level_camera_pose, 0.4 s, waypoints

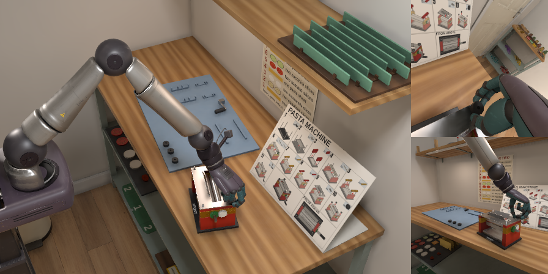R 70 1159 1048, 0 100 1, 76 1 -65, 18, tips 14 30 124, 24 63 125, 6 63 125, -10 42 56, -22 41 52. Base. Camera 1290, -1 65 76, 100 1 0
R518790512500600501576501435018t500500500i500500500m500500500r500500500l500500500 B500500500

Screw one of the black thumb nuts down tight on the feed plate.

R518790513500600500491500400003t503516495i498494498m499492497r499501500l500501499
